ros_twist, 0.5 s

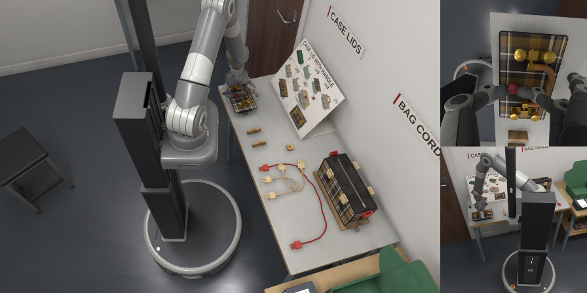R 249 468 876, 0 -1 -100, 96 29 0, 16, tips 0 -22 158, 30 111 168, 0 17 160, -30 110 168. Base. Camera 189 -691 2164, -1 54 -84, 100 1 -1

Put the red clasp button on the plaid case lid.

twist: {linear: {x: 0.000, y: 0.002, z: -0.012}, angular: {x: 0.00, y: 0.00, z: -0.02}}
gripper: {position: 0.001}
thumb: {thumb_x: 0.000, thumb_y: 0.000, thumb_z: 0.000}
index: {index_x: 0.000, index_y: 0.000, index_z: 0.000}
middle: {middle_x: 0.000, middle_y: 0.000, middle_z: 0.000}
ring: {ring_x: 0.000, ring_y: 0.000, ring_z: 0.000}
cmd_vel: {linear: {x: 0.000, y: 0.000}, angular: {z: 0.000}}
